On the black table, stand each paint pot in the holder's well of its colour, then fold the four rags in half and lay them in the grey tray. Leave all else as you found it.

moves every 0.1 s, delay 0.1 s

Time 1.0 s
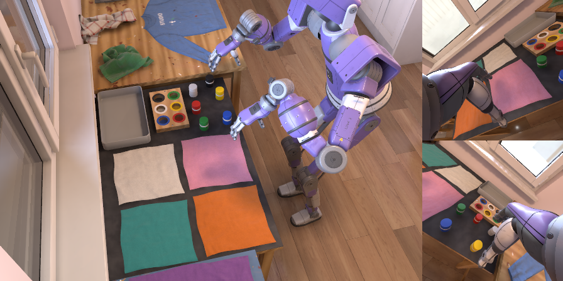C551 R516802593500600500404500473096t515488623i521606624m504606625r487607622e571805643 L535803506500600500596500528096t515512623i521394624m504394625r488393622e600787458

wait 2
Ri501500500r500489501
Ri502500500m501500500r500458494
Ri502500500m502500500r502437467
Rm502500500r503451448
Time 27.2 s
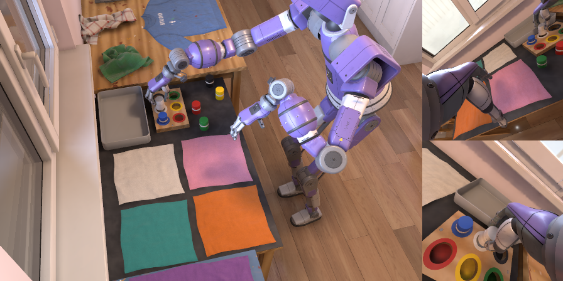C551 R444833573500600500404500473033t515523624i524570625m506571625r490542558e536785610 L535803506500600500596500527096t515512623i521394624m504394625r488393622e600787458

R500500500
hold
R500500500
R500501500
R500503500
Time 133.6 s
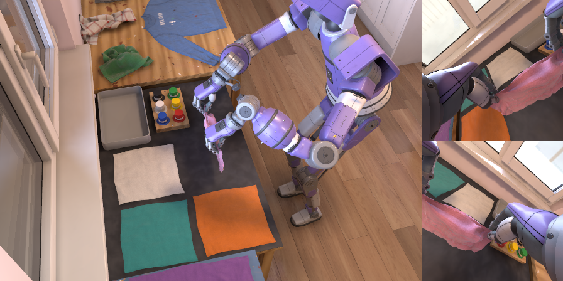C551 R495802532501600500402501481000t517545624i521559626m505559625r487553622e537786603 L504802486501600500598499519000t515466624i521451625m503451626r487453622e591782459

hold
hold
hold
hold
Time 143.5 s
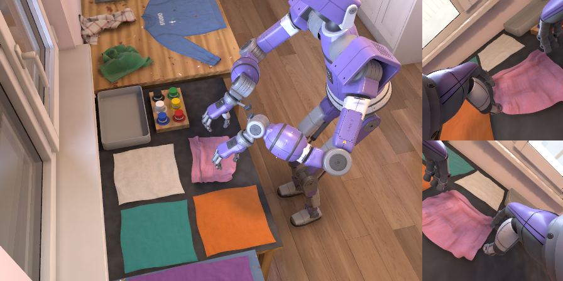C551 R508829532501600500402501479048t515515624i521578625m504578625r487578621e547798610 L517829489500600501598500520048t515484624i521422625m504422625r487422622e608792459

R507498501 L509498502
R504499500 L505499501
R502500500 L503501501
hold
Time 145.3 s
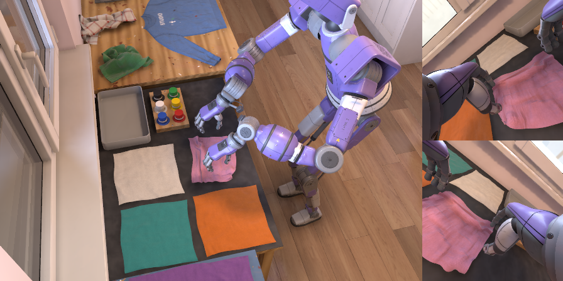C551 R497831531501600500402501479048t515515624i521578625m504578625r487578621e543795607 L504831487501600500598499518048t515484624i521422625m504422625r487422622e597791463

R477504498 L474504496500501501500
R477504497 L474504496500501501500
R477505497 L474506495500501500500
R477508497 L475508495500501500500
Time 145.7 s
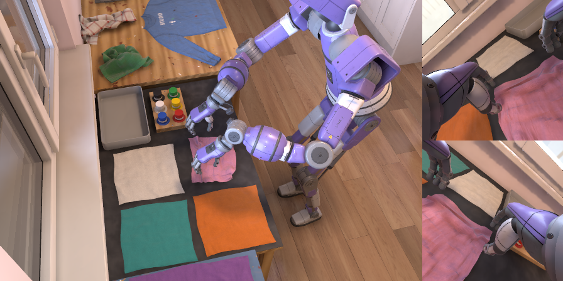C551 R488833530501600501402501479048t515515624i521578625m504578625r487578621e542793604 L493833485501600500599499517048t515484624i521422625m504422625r487422622e589790468

R477512497 L478512496
R482517497499499500500 L483516497499501501500
R489521499 L489522498
R495523500 L495523499
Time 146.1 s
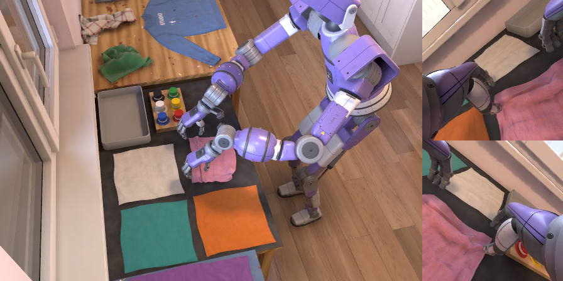C551 R480838529502600500402502478048t515515624i521578625m504578625r487578621e541791601 L486838484501600500599499516048t515484624i521422625m504422625r487422622e584790472

R499522500500500501500e503503497 L499522499500500500500
R500519500e502502498 L500518500
R500513500 L500512500
R500508500 L500508500
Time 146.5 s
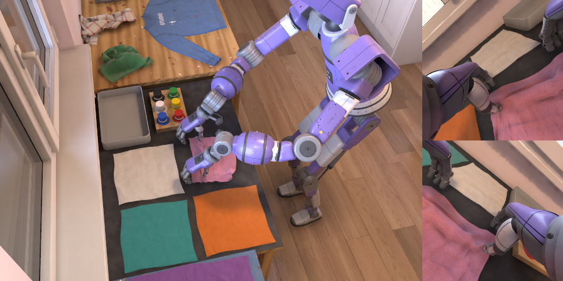C551 R480846529501600500402501478048t515515624i521578625m504578625r487578621e542792599 L486847484501600500599499515048t515484624i521422625m504422625r487422622e583791475

R500503500
hold
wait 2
L500501500
R500501500 L500502500
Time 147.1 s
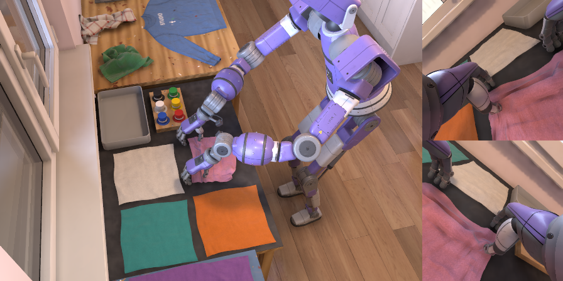C551 R480848529501600500402501478048t515515624i521578625m504578625r487578621e543793599 L486848484501600500599499516048t515484624i521422625m504422625r487422622e583792475

hold
R500502500 L500502500
R500502500 L500502500
R500502500 L500503500
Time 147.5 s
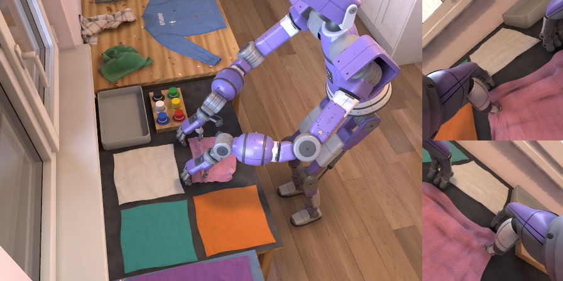C551 R480848529501600500402501478048t515515624i521578625m504578625r487578621e543793599 L486848484501600500599499516048t515484624i521422625m504422625r487422622e583792476

R500502500t500501500
R500503500 L500503500
Rm500499500 Lm499500500
Ri501499500
Lt501499500
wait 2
Rt500505500i500495500m500495500r500495500 Lt501495500i500505500m500505500r500505500
R500502500
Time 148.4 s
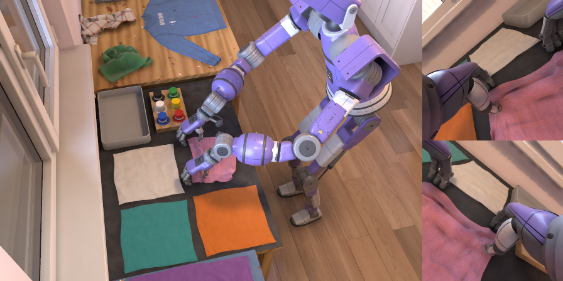C551 R480848529500600500402500478048t515515624i521578625m504578625r487578621e543793599 L485849484501600500599499516047t514485624i521422625m504422625r487422622e583792476

Ri500495500m500495500r500495500 Lm500505500r500505500
Rt500505500i500495500m500495500r500495500 Lt500495500i500505500m500505500r500505500
Rt500505500i500494500m500495500r500495500 L500502500t500495500i500505500m500505500r500505500
Rt500505500m500495500r500495500 Lt500494500i500506500m500505500r500505500
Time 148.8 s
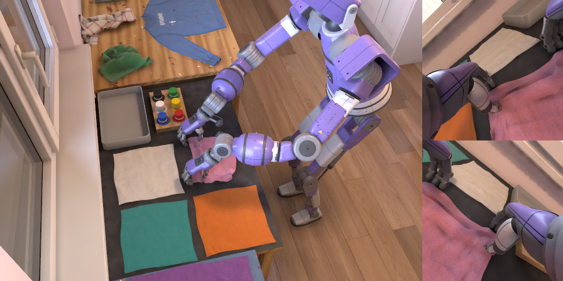C551 R480848529501600500402500478040t515517624i521573626m504571625r487571621e543793599 L485849484501600500599499516041t514483625i521425626m504429625r487429622e583792476

Rt500506500i500493500m500495500r500495500 Lt501494500i500506500m500505500r500506500
R500501500t500506500i500493500m500495500r500495500 Lt501494500i500507500m500505500r500506500
Rt500507500i500493500m500495500r500495500 Lt500493500i500507500m500505500r500506500
Rt500507500i499492499m500495500r500495500 Lt500493499i500508499m500505500r500506500
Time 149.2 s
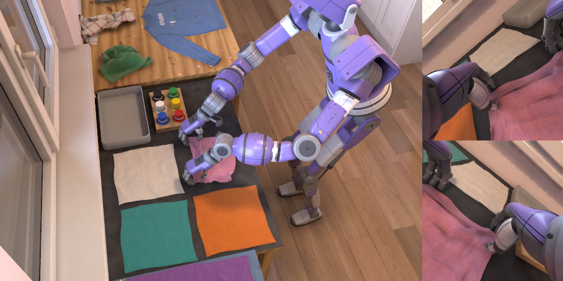C551 R480848529501600500402501478030t515520625i522567626m504565625r487565621e543793599 L485849484500600500599500516031t515478625i521429626m504436625r487437622e583792476

Rt500507499i499492499m500495500r500495500 Lt500493499i500509499m500505500r500506500
R499502501t501508500i500493500m500495500r500495500 Lt500493499i500508499m500505500r500506500
Rt501508499i500495500m500494500r500495500 Li500506500m500505500r500506500
Rt500503500i500494500m500494500r500495500 Lt500499500i500505500m500505500r500506500
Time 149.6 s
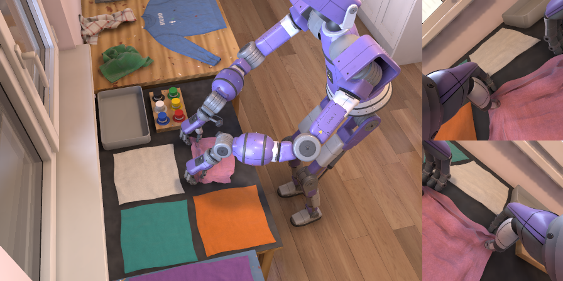C551 R480848529501600500402501478019t515524625i521559626m504559626r487558622e543793599 L486849484501600500599499516019t515474625i521439625m504442625r487444622e583792476

R499502500t500502499i500493499m500494499r500495500 Li500505500m500506500r500506500
Ri500493499m500493499r500495500 Li500506500m500506500r500506499
Ri500493499m500494499r500495500 Li500506500m500506500
Ri500495499m500495500r500495500 Li500507499m501506499
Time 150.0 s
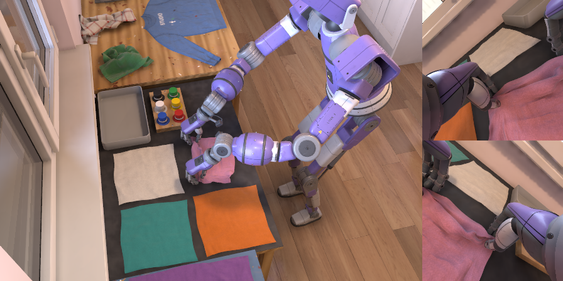C551 R480848529501600500402501478014t515524625i521553626m504553625r487553622e543793599 L485849484501600500599499516015t515475625i521443626m503447626r487451622e583792476

Rt500505500i500499500m501500500r500496500 Li500509498r500501500
Rt502522494i499491496m501496497 Li500508498
Rt504538486i498482491m501491495 Lt501487497m500503498
R499502500t506544477i497477486m501488493 Lt503471491i498512494m500508496
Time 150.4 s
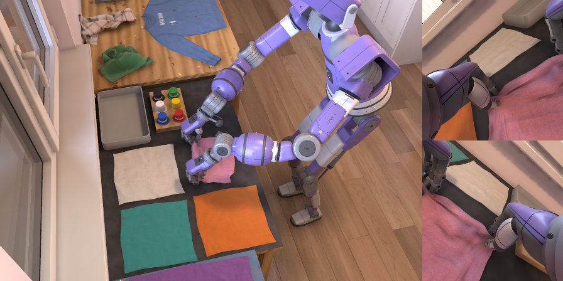C551 R480848529501600500402501478002t515531624i521547625m504549624r487548622e543793599 L485849484501600500599499516007t515474625i521452625m504452626r487453621e583792476

Rt506542478i497477487 Lt505457481i498519489m501512493
R499502500t506542478i497476487m501487494 Lt506456477i499522487m502514492
Ri497475486 L500503500t507457477
Rt506543477i496474485m502485493 Li499523487
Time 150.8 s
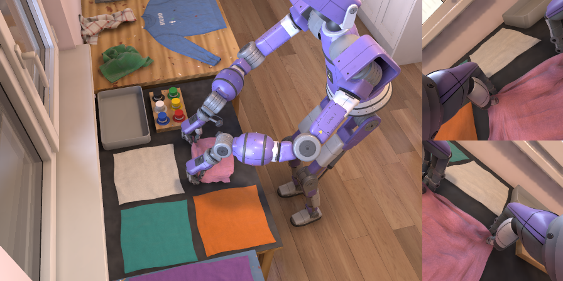C551 R480848528501600500402501478000t515533624i521548625m503548625r487547622e543793599 L485848484501600500599499516000t514467624i520452624m504453625r487453621e583792476

Rt506544477 Li498524487
Rm501486492 L500503501t507457477
Rt506545476 Li497524486
L500503501i497524486
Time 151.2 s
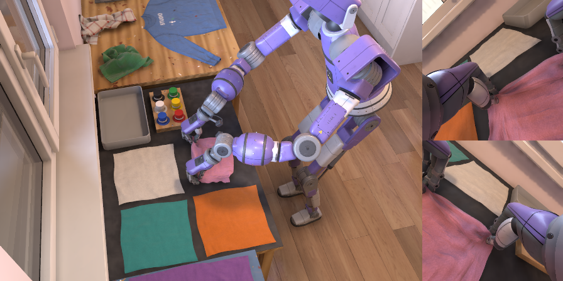C551 R480848529501600500402501478000t515533624i521548625m504548626r487547622e543793599 L485848484501600500599499516000t514467624i521453625m504452626r487453621e583792476

R500502500
L500502501
hold
hold
L500503501
hold
hold
hold
L500502501
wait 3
R500499501 L501500501
R501496501 L502497501
R502490501 L504491501500499501500
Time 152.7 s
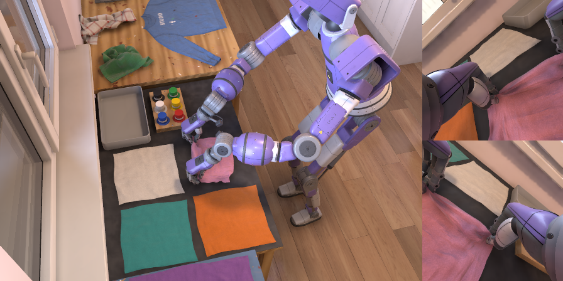C551 R480848529501600500402501478000t515533624i521548625m504548626r487547622e543793599 L486848484501600500599499516000t514467624i521453624m504452626r487453621e583792475

R503484501500500501500 L507485501500498501500
R505478501500501502500 L509478502500498501500
R506474501 L510474503500498501500
R506470501500500502500 L510471502500498502500
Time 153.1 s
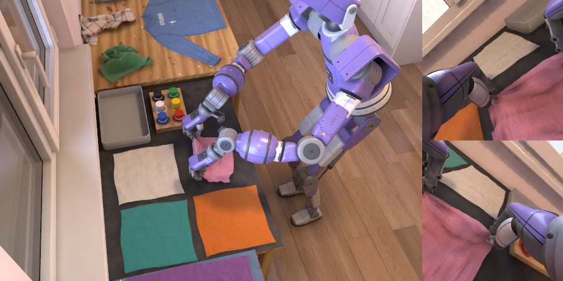C551 R482839529499600500402499479000t515533624i521548625m504548626r487547622e542793602 L489839485499600500598501518000t514467624i521453625m504452626r487453621e587792471

R505470502500500502500 L509471502500498502500
R504469501499500502500 L508469501500498502500
R503468501e492491504 L506468501500498502500
R501469500500500502500e491489503 L503469501500499502500
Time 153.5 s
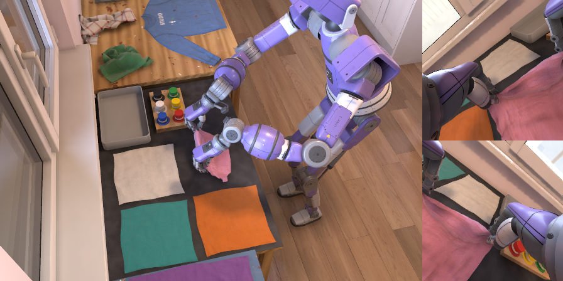C551 R483826530496600499402496479000t515533624i521548625m504548626r487547622e540790604 L492827485496600499598504521000t514467624i521453625m504452626r487453621e590790468

R500469500500500502500 L501469501499500502500
R500468500500500502500 L500468500
R499468500500500502500 L499467500500500502500
R499469500500500502500 L499468500500500502500
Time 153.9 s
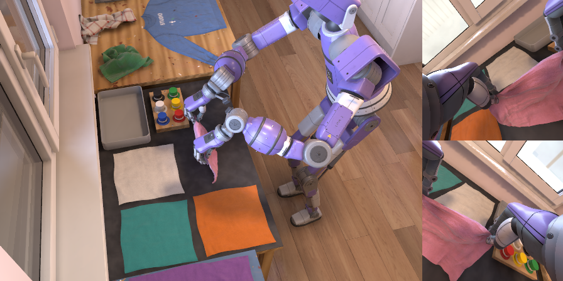C551 R483813530493600499403493479000t515533624i521548625m504548626r487547622e537786605 L492813485493600499597507521000t514467624i521453625m504452626r487453621e588787465

R498468499499500502500 L499469499499500502500e494487494
R498469499499500502500 L500469500499500502500
R499468499500500502500 L499468500500500502500
R499468500500500502500 L499468500500500502500
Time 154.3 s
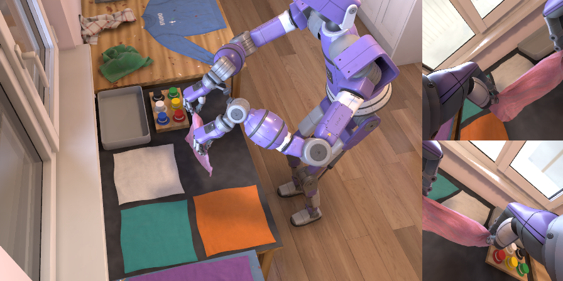C551 R483800529490599498403489479000t515533624i521548625m503548626r487547622e534781603 L492800485489599498597511521000t514467624i521453625m504452626r487453621e586782463

R499470500500500502500 L499471499
R498475500 L500474500499500502500
R499479500500500501500e494488499 L500479500
R499486500499500501500 L500486500500500501500
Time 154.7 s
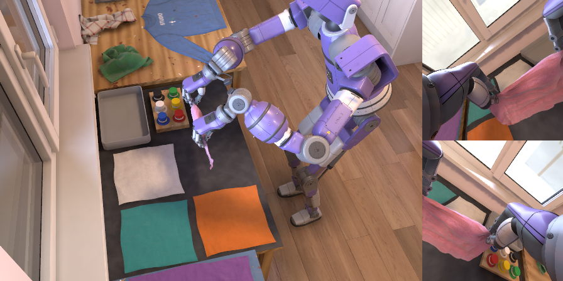C551 R482789529488599498403487479000t515533624i521548625m503548626r487547622e531777602 L492790485487599497597513521000t514467624i521453625m504452626r487453621e583778463

R500491500 L499491500
hold
hold
hold
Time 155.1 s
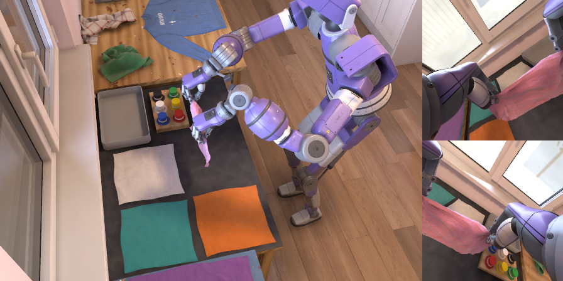C551 R482787529487599497403487479000t515533624i521548625m503548626r487547622e531775602 L491787485487599497597513521000t514467624i521453625m504452626r487453621e582777463

hold
hold
hold
hold
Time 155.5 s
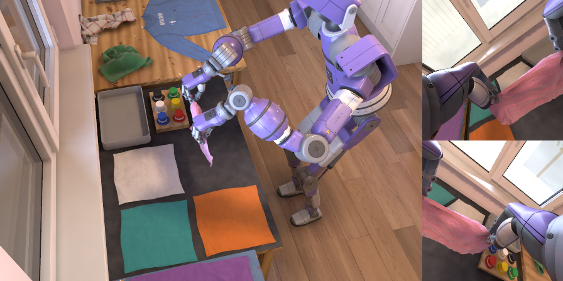C551 R482787529487599497403487479000t515533624i521548625m503548626r487547622e531775602 L492787485487599497597513521000t514467624i521453625m504452626r487453621e582777463

hold
hold
hold
hold
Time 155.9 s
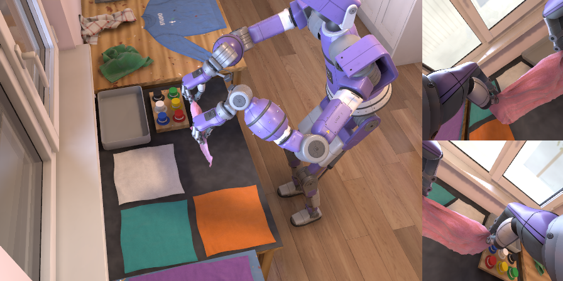C551 R482787529487599497403487479000t515533624i521548625m503548626r487547622e531775602 L492787485487599497597513521000t514467624i521453625m504452626r487453621e582777463

hold
hold
hold
hold
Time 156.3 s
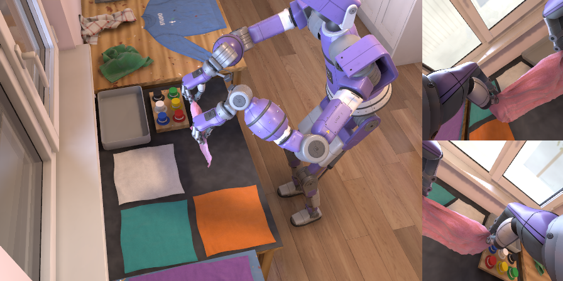C551 R482787529487599497403487479000t515533624i521548625m503548626r487547622e531775602 L492787485487599497597513521000t514467624i521453625m504452626r487453621e582777463

hold
hold
hold
hold
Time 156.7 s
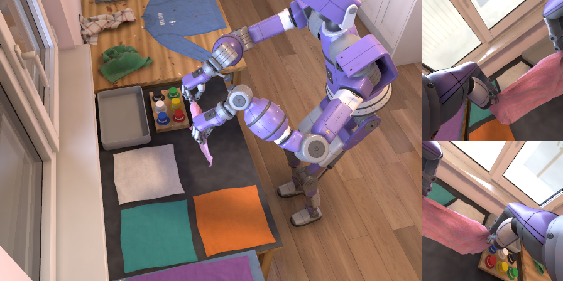C551 R482787529487599497403487479000t515533624i521548625m503548626r487547622e531775602 L492787485487599497597513521000t514467624i521453625m504452626r487453621e582777463

hold
hold
hold
hold
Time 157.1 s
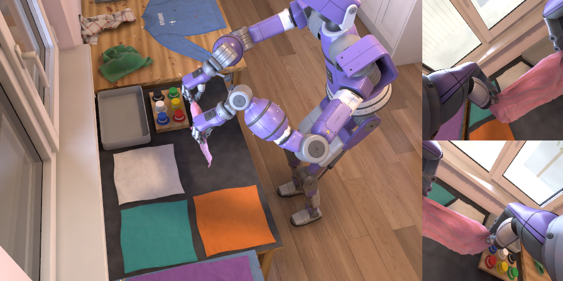C551 R482787529487599497403487479000t515533624i521548625m503548626r487547622e531775602 L492787485487599497597513521000t514467624i521453625m504452626r487453621e582777463

hold
hold
hold
hold
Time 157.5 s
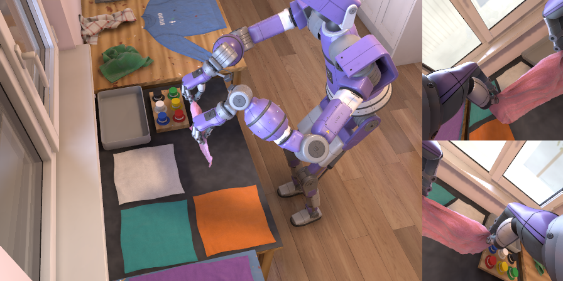C551 R482787529487599497403487479000t515533624i521548625m503548626r487547622e531775602 L492787485487599497597513521000t514467624i521453625m504452626r487453621e582777463

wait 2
B501500500
B506498499
R499500500 B517495498
B530491496
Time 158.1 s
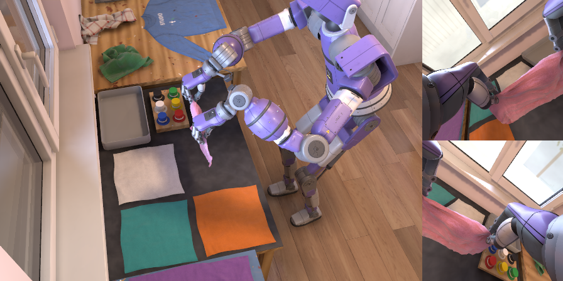C551 R482787529487599497403486479000t515533624i521548625m503548626r487547622e530775602 L491787485487599497597514521000t514467624i521453625m504452626r487453621e581777463

R496502500500500500500 L496502500 B542488495
R496502500 B552486494
B559483493
B564482492
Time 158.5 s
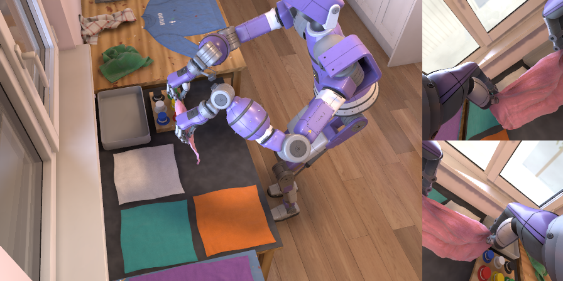C551 R465787531486599497403486480000t515533624i521548625m503548626r487547622e515775603 L474787487487599498597514520000t514467624i521453625m504452626r487453621e564777463

B565481492
B564482493
B561482493
B555484493
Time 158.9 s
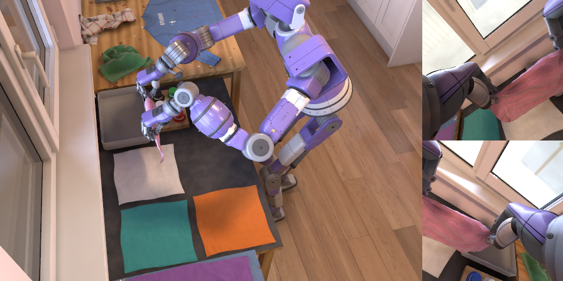C551 R433787536486599497402486483000t515533624i521548625m503548626r487547622e482775607 L441787491487599498598513518000t514467624i521453625m504452626r487453621e527777466

B545487494
B535490496
B523494497
B511497499
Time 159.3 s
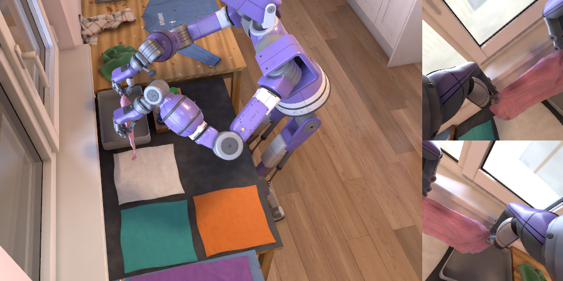C551 R415787539487599498402487484000t515533624i521548625m503548626r487547622e468775608 L422788494487599498598513516000t514467624i521453625m504452626r487453621e512777467

hold
L503498500500500501500
L502499500
hold
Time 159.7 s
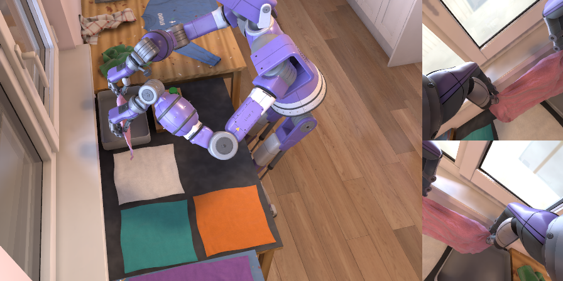C551 R413787539486599498402486484000t515533624i521548625m503548626r487547622e466775609 L421787494486599498598514516000t514467624i521453625m504452626r487453621e510777467

hold
hold
hold
hold
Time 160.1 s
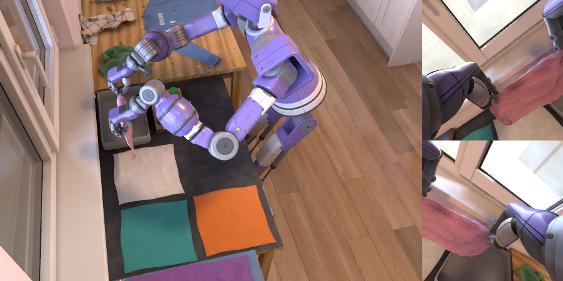C551 R413787539486599498402486484000t515533624i521548625m503548626r487547622e466775609 L420787494486599498598514516000t514467624i521453625m504452626r487453621e510777467

hold
hold
hold
hold
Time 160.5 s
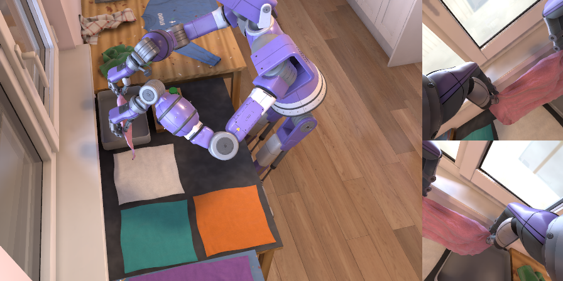C551 R413787539486599498402486484000t515533624i521548625m503548626r487547622e465775609 L420787494486599498598514516000t514467624i521453625m504452626r487453621e510777467

hold
hold
hold
hold
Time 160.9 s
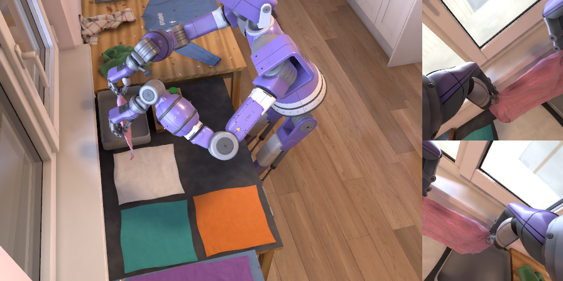C551 R413787539486599498402486484000t515533624i521548625m504548626r487547622e465775609 L420787494486599498598514516000t514467624i521453625m504452626r487453621e510777467

hold
hold
hold
hold
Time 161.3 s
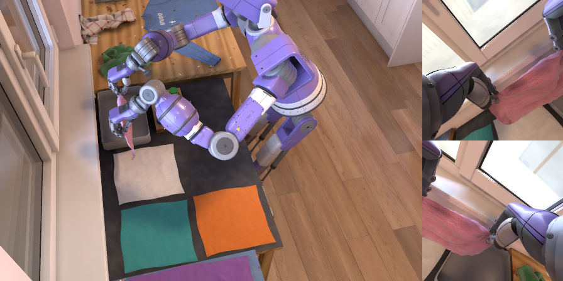C551 R413787539486599498402486484000t515533624i521548625m504548626r487547622e465775609 L420787494486599498598514516000t514467624i521453625m504452626r487453621e510777467

hold
hold
hold
hold
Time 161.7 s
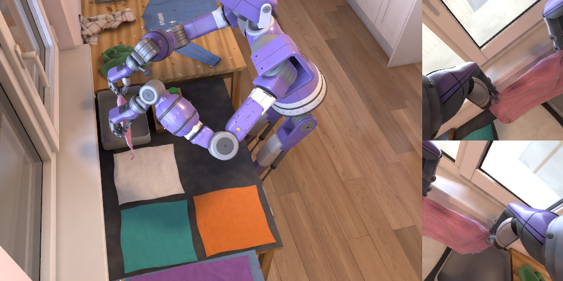C551 R413787539486599498402486484000t515533624i521548625m504548626r487547622e465775609 L420787494486599498598514516000t514467624i521453625m504452626r487453621e510777467

hold
hold
hold
hold
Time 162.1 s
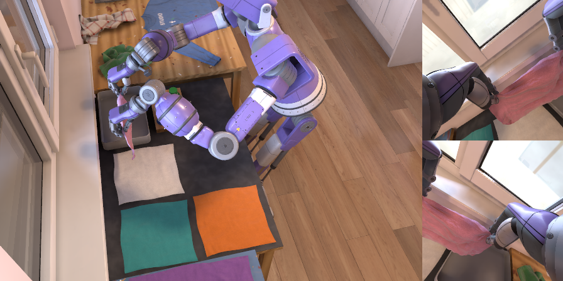C551 R413787539486599498402486484000t515533624i521548625m504548626r487547622e465775609 L420787494486599498598514516000t514467624i521453625m504452626r487453621e510777467

hold
hold
hold
R499500502 L499500502
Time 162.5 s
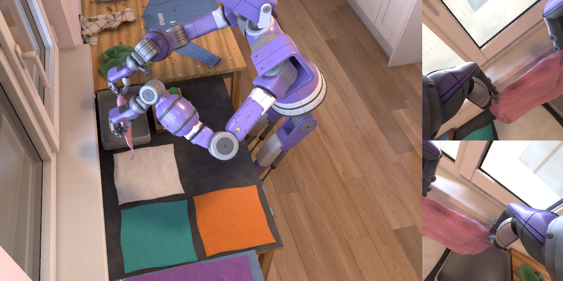C551 R413787539486599498402486484000t515533624i521548625m504548626r487547622e465775609 L420787494486599498598514516000t514467624i521453625m504452626r487453621e510777467

R498500504 L498500504
R496500509 L497500509
R494500513500499501500 L495500513500499501500
R492500517500499502500 L493500518500499502500
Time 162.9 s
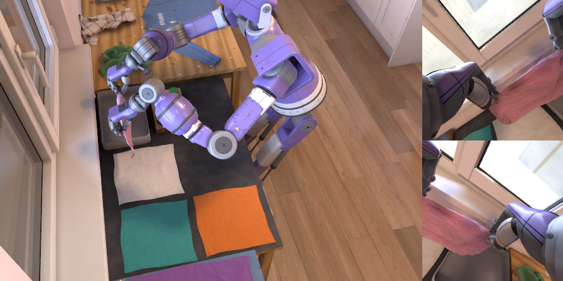C551 R411787542486599498402486484000t515533624i521548625m504548626r487547622e466776611 L419787497486599498598514516000t514467624i521453625m504452626r487453621e508778469

R490499521 L491500521
R489499523499499502500 L490499524499500502500t507456477
R489500524 L490499524499499502500
R490501524500499502500 L490499524
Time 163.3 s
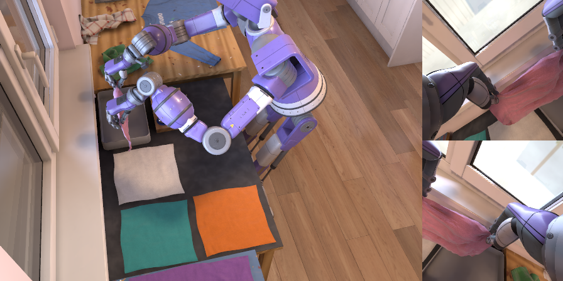C551 R407787550484599497403483483000t515533624i521548625m504548626r487547622e466776617 L416787505484599497597517517000t514467624i521453625m504452626r487453621e504778473

R489499524 L490500524500499502500
R489500523500499502500 L491500524t507456476i496525486
R489500523 L491500524500499502500
R489500524499499502500e504498521 L490499524
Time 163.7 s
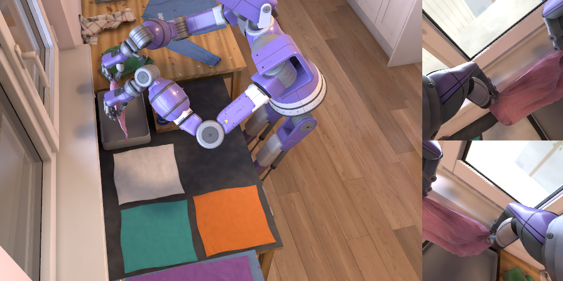C551 R403787559481598497404481482000t515533624i521548625m503548626r487547622e467777625 L412787515482598497597519518000t514467624i521453625m504451626r487453621e499778480

R489499524e504497521 L490499524499499502500
R489499524499499502500 L490499524499499502500
R489500524 L491500524
R489500523500499502500 L490500523500500502500
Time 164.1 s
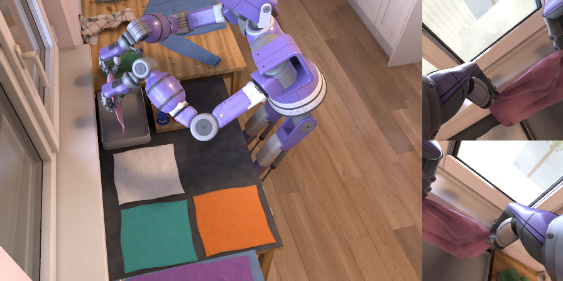C551 R398786569479598495404479481000t515533624i521548625m503548626r487547622e469776633 L407787525479598496596521519000t514467624i521453625m504451626r487453621e495778488

R489501524 L490501524500499502500
R489505522500499502500 L490504523499499502500e492497516
R488509520499499502500 L489508520499499503500
R489515514499500503500 L489515513
